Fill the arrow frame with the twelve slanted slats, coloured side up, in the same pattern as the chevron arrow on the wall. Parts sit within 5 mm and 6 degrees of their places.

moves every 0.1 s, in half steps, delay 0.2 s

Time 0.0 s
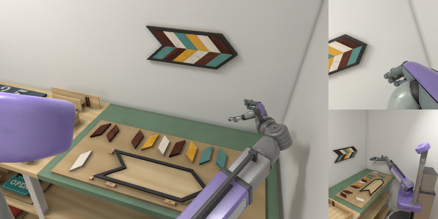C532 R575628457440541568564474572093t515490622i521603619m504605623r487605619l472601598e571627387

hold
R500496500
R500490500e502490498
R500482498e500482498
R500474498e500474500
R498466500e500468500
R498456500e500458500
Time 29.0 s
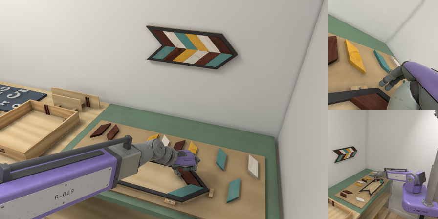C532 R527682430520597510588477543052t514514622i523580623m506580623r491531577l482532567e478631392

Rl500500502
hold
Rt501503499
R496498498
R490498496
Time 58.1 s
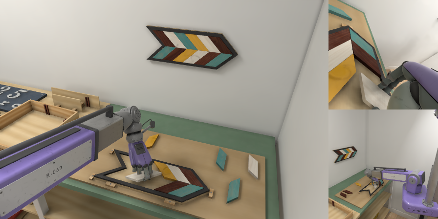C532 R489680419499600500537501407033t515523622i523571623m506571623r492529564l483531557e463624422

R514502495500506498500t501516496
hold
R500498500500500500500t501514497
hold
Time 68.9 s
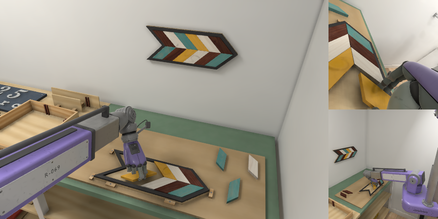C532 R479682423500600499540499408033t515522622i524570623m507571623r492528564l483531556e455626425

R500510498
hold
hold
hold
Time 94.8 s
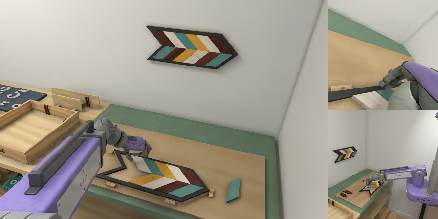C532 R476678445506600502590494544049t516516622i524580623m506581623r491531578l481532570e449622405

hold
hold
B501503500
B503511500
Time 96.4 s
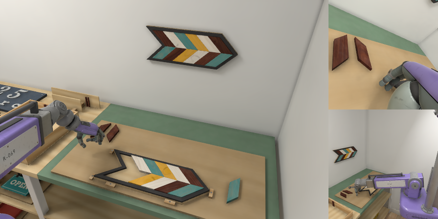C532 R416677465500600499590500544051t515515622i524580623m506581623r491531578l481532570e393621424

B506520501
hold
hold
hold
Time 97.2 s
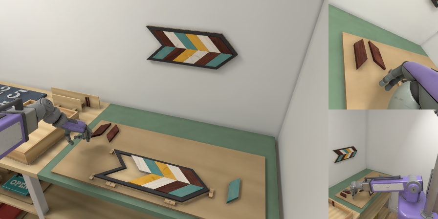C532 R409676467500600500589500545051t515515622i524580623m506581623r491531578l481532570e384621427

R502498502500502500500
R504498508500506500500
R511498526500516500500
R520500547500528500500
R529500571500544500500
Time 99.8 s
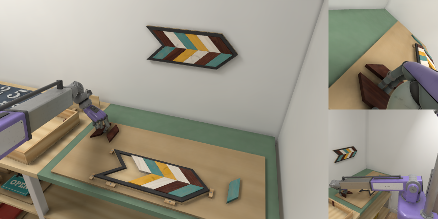C532 R424687505499600500594500466034t515522622i523571623m506571623r492531577l482532570e394632486

R502488496t503531488i499483496m499482494r500499496l502500496
R504472492502502500500t503530489r500499496l502500496
R511458482502504500500t502528490i499484496m499483494r500499496l501499496
R521454461500512500500t502525492i498486497m500485495r500499496l501499496
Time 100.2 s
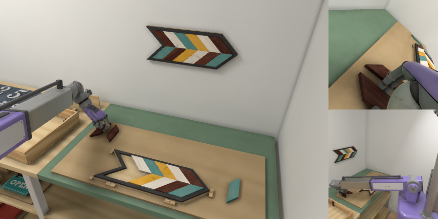C532 R424684504499600500594501465032t515523621i524570623m506569623r492529572l484531563e394630486

R534462437500520500500t501521493i498489498m500488496r500499496l500499496
R549478412500528500500t501518495i499491499m500489497r500499496
R562492392500534500500t501516496i499492499m499490497r500499496l500500498
R568498380498538500500t501514497i499492499m499491498r500500496l500501498
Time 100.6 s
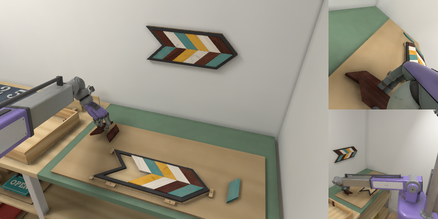C532 R430678493500600501589501454033t515522621i524570623m506570623r492528569l483530559e400623477

R571498374498542500500t501512497i499494499m500492498
R571498372498542500500t501511497i500495499m500494498
R571500372498542500500t500510498i500496499r500501498
R573502373498542500500r500501498
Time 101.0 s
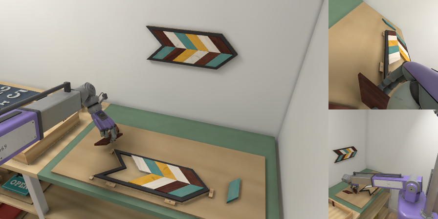C532 R444678469499600501573501432033t515521622i524569623m506569623r492528565l483531557e415623461

R573502375498542500500t501514497i499494499m500493498r500501498
R568502378498540500500t501518495i499493499m500491497
R564504384500538500500t501519495i499492499
R553506404500532500500t501520495i499490499m499489497
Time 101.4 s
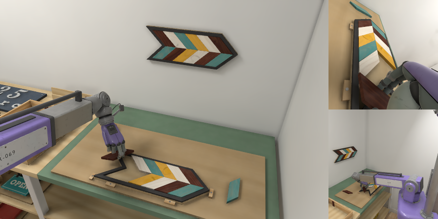C532 R458679444499600501551501414033t515521622i524569623m506569623r492529564l483531557e431623443

R543508423498524500500t501518495
R528508453498514498500t501516496i499491498m499490497
R515506475498508498500t501513497i499493498m500491497
Rt501511498i500495499m500493498
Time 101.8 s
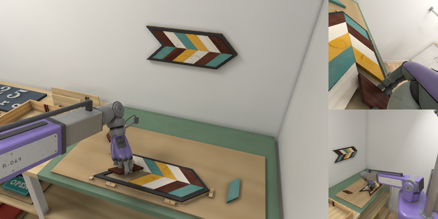C532 R467680427499600501534501406033t515522622i524569623m506569624r492529564l483531557e442624431

Rt501510498
R500498500t501512497
Ri499494499
Rt500511498
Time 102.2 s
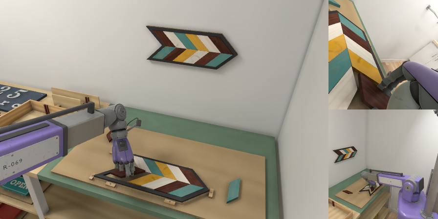C532 R468681427500600500533500406033t515521622i524569623m506569624r492529564l483531557e442625430

R498502498
R498508498498500500500
R498514498
R498516500
R498512500t501511498i500495499m500494498
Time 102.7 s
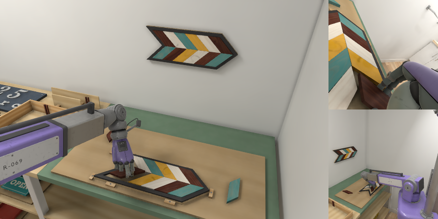C532 R467682426500600499533500406034t515521622i524569623m506569624r492529564l483531557e442626431

R500506498
hold
Rt501513497
Rt501514497m500493498
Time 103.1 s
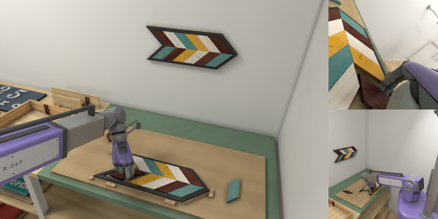C532 R467684426500600499533499406034t515520622i524569623m506569623r492529564l483531557e442628431

Rt501511498i499496500m500495499
R500500500t500504500i500499500m500498500
Rt500499500i500500499m499500500r500501500
R498500500i500500499r500500499
R496500498498498500500t500499500i500501500m500501500r500499500
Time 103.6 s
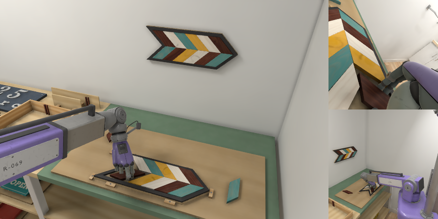C532 R467684426500600499533499406035t515520622i524570623m507570624r492529564l483531557e442628431

R486496496490494496500t500499500r500499500
R476492495482490491500t500497499i500503500m500503499
R466490495476486489500t500496500i500506500m500506499r500500503l500500503
R466488493474486489500t500497500m500507499r500500505l500500505
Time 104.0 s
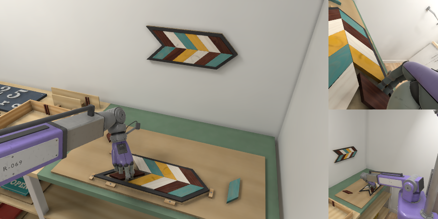C532 R466684426502600495536495407038t515518622i524571623m506571624r493528565l483531557e438629432

R482492489480490491500t500500501m500505500r499502508l500500509
R502496488490494496500t500501500r499501506l500500505
R524498487496498498500t500502500l500500506
R535498485t500503499r500501503l500500504
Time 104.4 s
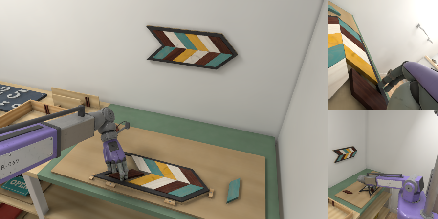C532 R461682424509598481543478412047t515516622i524577623m506578623r492530573l483531564e431632434

R533500485m500499500r500501503l500500504
R524500489r500501502
R514498493r499501502l500501502
Rt500501500
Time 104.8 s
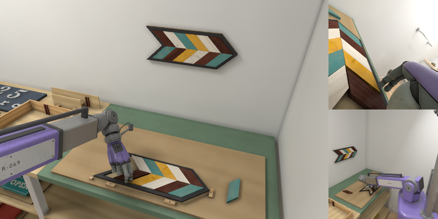C532 R467682421510598480543478412045t515517622i524577623m506577623r492531577l482531568e436632432

R500498498
Rl500501501
Rt500502500l500501501
hold
R500500500t499500500i499502500m500502500
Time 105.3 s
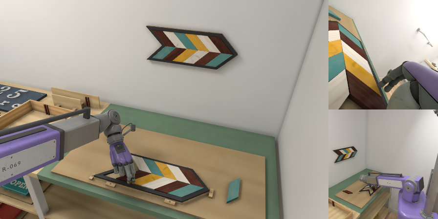C532 R468682421510597480543478412045t515517622i524577623m506577623r491531578l482532570e437632432

R496498506t500499500i499503500m500503500
R494494512t500498500i500503500
R494482514500498500500
R493470516502496500500
R489460530502492502500
R482460549504486502500
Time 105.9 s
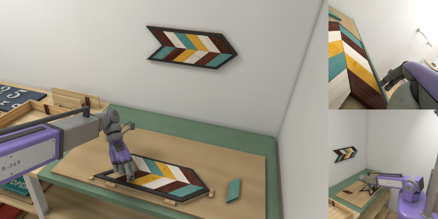C532 R467679424510598480544478413050t515515622i524580623m506580623r491532578l482532570e435630434

R473474577506478504500
R464488601508470504500
R458498619508464506500
R453498628510462506500
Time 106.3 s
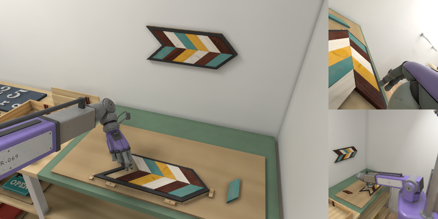C532 R463673435510598484554481418050t515515622i524580623m506580623r491532578l482532570e429624443

R453498632510462508500
R453500634510460508500
R453506632510460510500
R453512632510460510500
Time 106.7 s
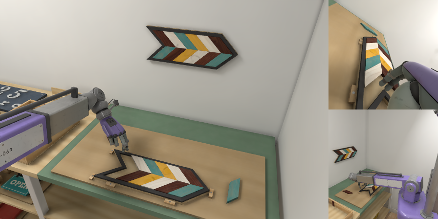C532 R454673462508599492574488434050t515515622i524580623m506580623r491532578l482532570e418622460

R457522627508462510500
R462532613506466508500
R469536591506474508500
R478532565506480506500
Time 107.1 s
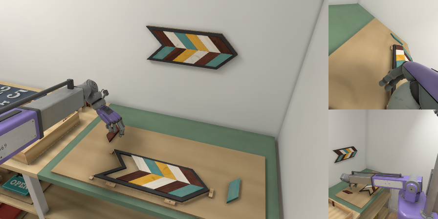C532 R443678490503600498590497458050t515515622i524580623m506580623r491532578l482532570e410624476

R489520536504488504500
R493510516
R500502504
R500500500
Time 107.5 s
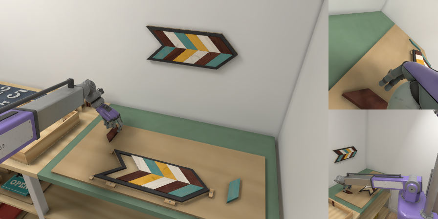C532 R440683500500600500594500466050t515515622i524580623m506580623r491532578l482532570e408628482

hold
hold
R500510498500498500500t500504500i500496500m500496500
R500520496t500508500i500493500m500493500
R500522496t500510500i500493500m500494500
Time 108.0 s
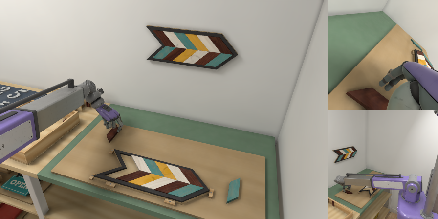C532 R440684500500600500594500467048t515516622i524579623m506579623r491532578l482532570e408628482

R500514498i500495500m500494500
Rt500502500i500495500m500495500
R500502498t501510497i499494499m500493498r500499498l501500499
Rt503524491i498487497m499487495r501499496l501499497
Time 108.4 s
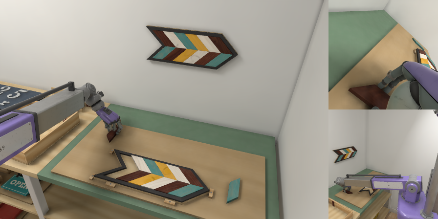C532 R440687500500600500594500467035t515523622i524573623m506573623r491532578l482532570e408631482

Rt503530488i498485497m499485494l502499496
R500496498t503527490i499487497m499487495r500499496l502499496
R502490498t503527490i499485497m500485495r500499496l502500496
R504474490502496498500t502525491m500486495r500499496l501499496
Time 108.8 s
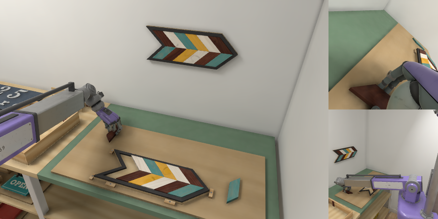C532 R440687500500600500594500467032t515525621i524571623m506571623r492530575l483531566e408631482

R509460480502492498500t502524492i498487498m500487496r500499496l501499496
R517456459502482496500t502522493i498488498m500488496r500499496l500499496
R528464435502472496500t502520494i499489498m500489497r500499496
R541478407504462494500t501517495i499490498m499490497r500499496
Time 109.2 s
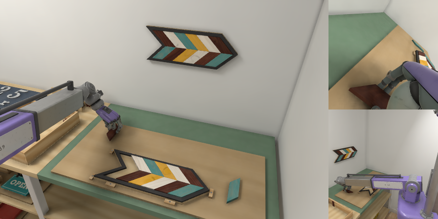C532 R441682498501600501596500471032t515524622i524571623m506571623r492529571l484530561e408626476

R552490388506452492500t501515496i499491499m499491498r500499496l500501499
R559498374508446492500t501515496i499493499m499492498r500500496l500501499
R559498368508444492500l500501499
R557498372508448492500t501514496r500500497
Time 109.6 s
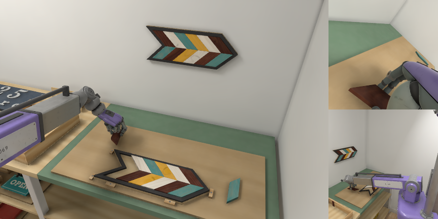C532 R451678476504600506600495504033t515523622i524571623m506571623r492528567l483530558e414624445

R550498386508452494500t501513497m500493498r500500497
R541498409508462496500
R530498435506472496500t501514496r500501498
R517500461504484498500t501515496
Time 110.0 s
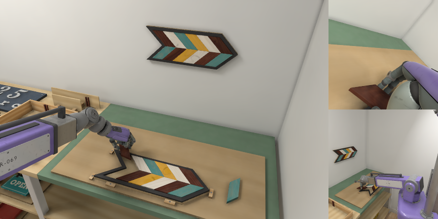C532 R461678455505599512594491534033t515523622i524571623m506571623r492528565l483531557e423625412

R509500480502492498500
Rm500492498
Rt501516496
hold
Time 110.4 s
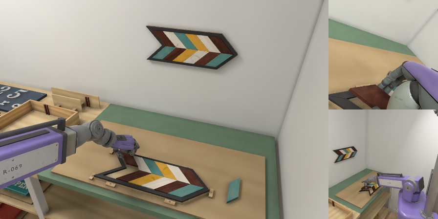C532 R464678448505599515589488544033t515523622i524571623m506571623r492529564l483531557e426625404

hold
R498504498500500502500
R498508498t501514496
R500510496498502502500
R504510496
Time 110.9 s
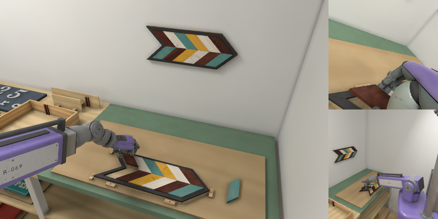C532 R464679448505599515589489544033t515524622i524571623m506571623r492529564l483531557e426626404

R504508498
R502506500
hold
hold
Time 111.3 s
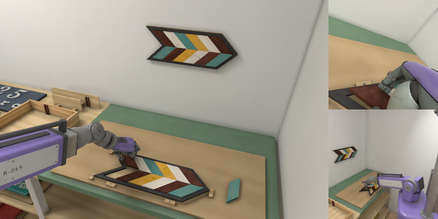C532 R464681448504599514590490543033t515523622i524571623m506571623r492529564l483531557e426627405

hold
R500500498t501507499i500496500m500496499r500500499
Rt500499500i500499500m500499500r500500501
Ri500501500m500501500r499500500
R500496500r500500499
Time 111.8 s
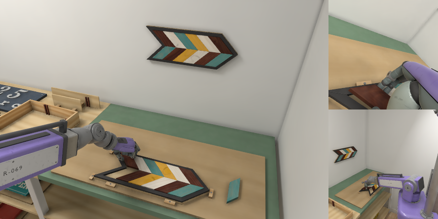C532 R464681448504599514590490543035t515521622i524571623m506572623r492529565l483531557e426627405

R500494500t500500499i500502500m500502500r500500499
R498494502500498502500t500499500
R494496512496498504500t500495500i500505500m500505500r500500501
R489496526490500506500t500493500i500507499m500507499r500500503l500500502
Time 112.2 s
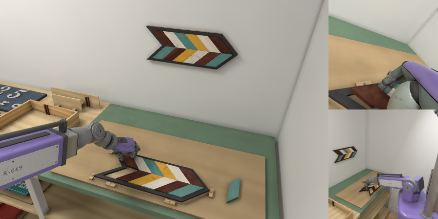C532 R464681448503599514590491544038t515521622i524574623m506574624r492529565l483531557e427627405

R483498541484500509500t500495500r499501509l500500509
R478498551480500513500i500503500l500500506
R476500547480500513500r499501506l500501509
R479498533484500509500r500502504
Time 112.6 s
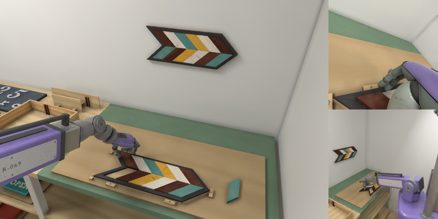C532 R461681455498600504590500544050t515515622i524580623m507580623r492529572l483531563e427624416

R478500511r500501503l500501505
R478500497498498502500r500501502
R484500491l500501502
R492500492l500501502
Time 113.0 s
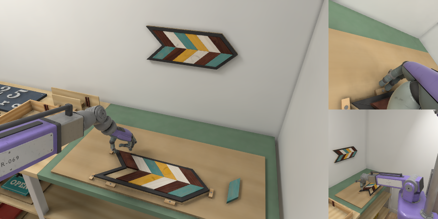C532 R456681458494600497590507544051t515515622i524580623m507581623r492531577l482532569e425623423

R500500488
R503502482
R503502482
R502500486
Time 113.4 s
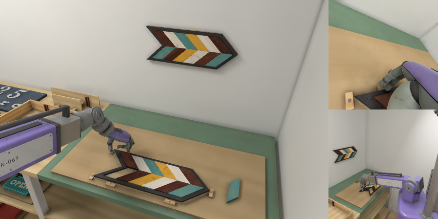C532 R455681456494600497589507544051t515515622i524580623m507581623r492531578l482532570e425623420

hold
hold
hold
hold
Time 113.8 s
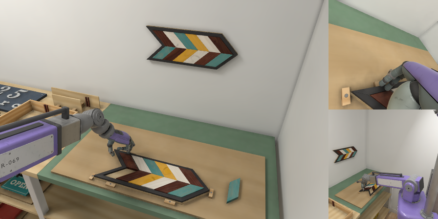C532 R456681455493600497589507544051t515515622i524580623m507581623r492531578l482532570e425623419

R500500504
R500496508
R504488506500502500500
R510480498
R528474487500506500500
R551474478500510500500
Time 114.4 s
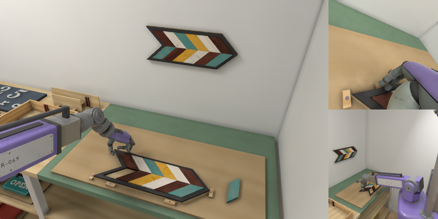C532 R456680456493600497590507543051t515515622i524580623m507581623r492531578l482532570e426622420

R579484467500516498500
R604492458500520498500
R620498450500524498500
R630498447500526498500
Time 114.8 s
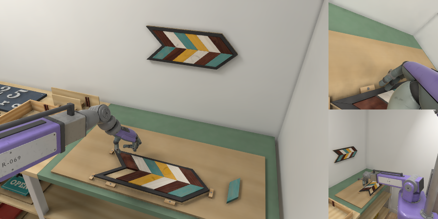C532 R471676450494600498594507534051t515515622i524580623m507581623r492531578l482532570e436619417

R632500445500528496500
R634498445500528496500
R634500445500528496500
R632500447500526496500
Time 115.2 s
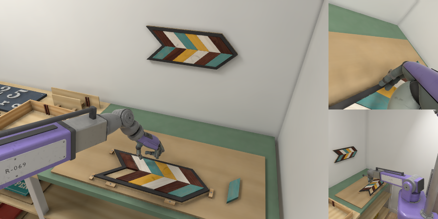C532 R497676439494600499598506516051t515515622i524580623m507581623r492531578l482532570e457620413

R634500445498526494500
R632498445498526494500
R632500445498528496500
R632500445500528496500
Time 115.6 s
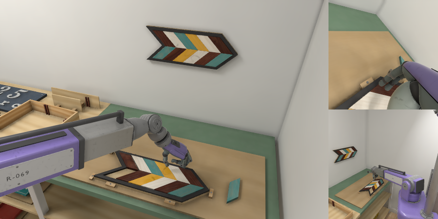C532 R524676428496600500600504498051t515515622i524580623m507581623r492531578l482532570e479620409

R632504447500528496500
R630510449498526496500
R618520452498524496500
R604526458498520496500
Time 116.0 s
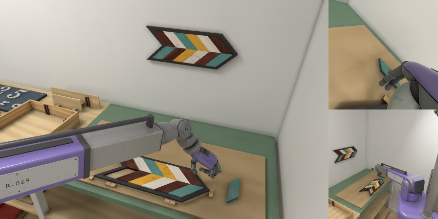C532 R547677418497600500598503482051t515515622i524580623m506581623r492531578l482532570e503622406

R575526469500516496500
R549520480500510496500
R524512489500506498500
R508504496
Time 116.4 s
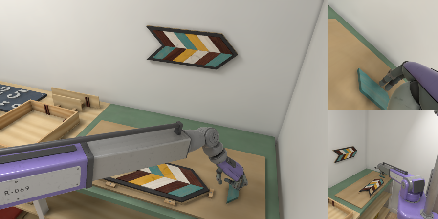C532 R566682411499600500595501469051t515515622i524580623m507581623r492531578l482532570e519627403

hold
R498498500
hold
hold
hold
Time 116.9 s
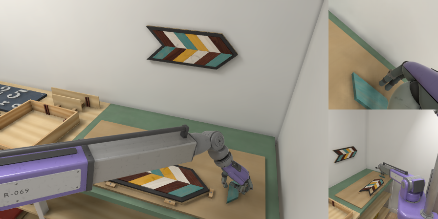C532 R569683410499600500595501467051t515515622i524580623m507581623r492531578l482532570e520628403

hold
R496496500
hold
hold
R498498500
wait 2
R498508500500500498500t500503500i500497500m500497500
R498518500t500506500i500493500m500494500
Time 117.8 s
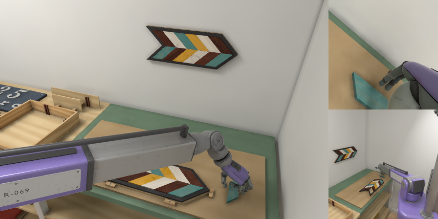C532 R568683410499600500595501467051t515515622i524580623m507581623r492531578l482532570e520628403

R498518500t500509500i500490500m500491500
R500512500t501502500i500498500m500499500
R500506500t501513497i499494499m500494499r500499497l500500498
Rt500494500i500498500m500498500r499500500l500500501
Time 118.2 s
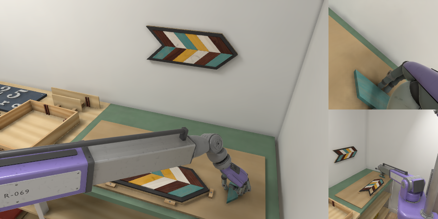C532 R568687410500600500595500467037t515521622i524573623m506573623r492531578l482532570e520631403

R498500500i500499500m500496500
Rt501511498i499494499m500496499r500500499l501500500
R498496500t503529491i498487497m499489496r501499496l501499497
R496488500t504538485i498482496m499484494l502499496
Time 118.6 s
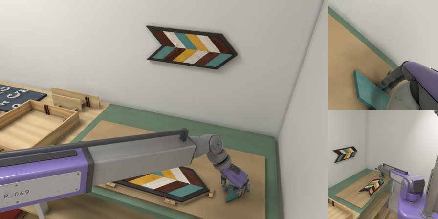C532 R569687410500600500595500467034t515522622i523570623m507571622r491531578l482532569e520632403

R490472500498502498500t504533487r500499496l502499496
R480460503498504498500i498480495m499483493r500499496l502500496
R456456506498508500500t503529489i498482495m499484494r500499496l501499496
R430464509498514500500t502526491i499486497m500487496r500499496l501499496
